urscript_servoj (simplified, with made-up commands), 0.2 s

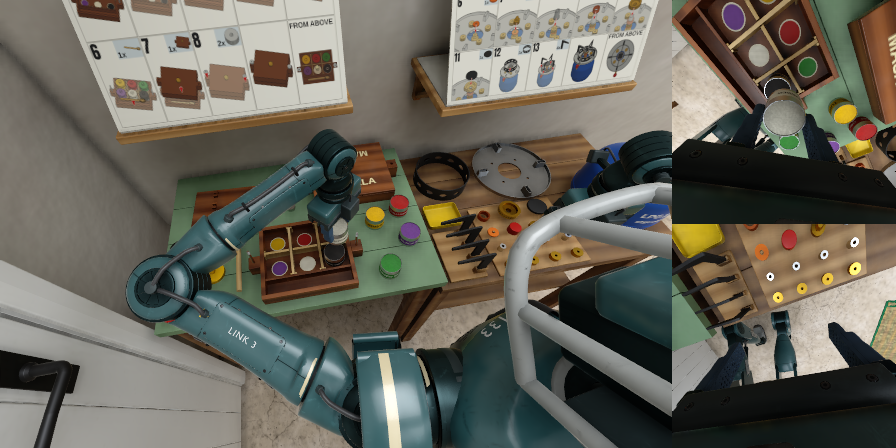R joints 108 57 -81 128 -67 102 -105, 320 -201 153, 0 0 -100, 0 -100 0, 110. L joints 115 62 -94 117 109 -100 -72, 376 257 146, 0 -1 -100, 78 -62 0, 50. Torso joints 234. Base. Camera 33 263 686, 54 -1 -84, -6 -100 -3
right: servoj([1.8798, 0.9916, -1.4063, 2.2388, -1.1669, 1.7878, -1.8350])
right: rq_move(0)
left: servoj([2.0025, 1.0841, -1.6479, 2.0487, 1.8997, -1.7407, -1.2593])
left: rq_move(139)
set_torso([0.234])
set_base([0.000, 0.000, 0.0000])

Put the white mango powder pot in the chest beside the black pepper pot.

right: servoj([1.8787, 0.9915, -1.4074, 2.2399, -1.1691, 1.7870, -1.8345])
left: servoj([2.0060, 1.2297, -1.6615, 2.0734, 1.8560, -1.7783, -1.3787])
left: rq_move(162)
set_torso([0.235])
